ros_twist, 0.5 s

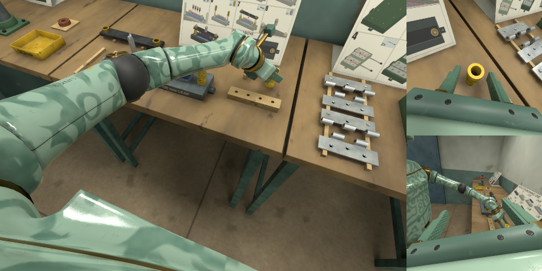R 453 -259 1231, 2 100 -9, 95 1 30, 110. L 719 15 903, 59 -49 -64, -64 -77 0, 55. Base. Camera 143 27 1330, 51 21 -84, 38 -92 0

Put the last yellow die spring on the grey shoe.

right_twist: {linear: {x: 0.000, y: 0.000, z: 0.000}, angular: {x: 0.00, y: 0.00, z: 0.00}}
right_gripper: {position: 0.110}
left_twist: {linear: {x: 0.001, y: 0.000, z: 0.001}, angular: {x: 0.00, y: 0.00, z: 0.00}}
left_gripper: {position: 0.025}
cmd_vel: {linear: {x: 0.000, y: 0.000}, angular: {z: 0.000}}
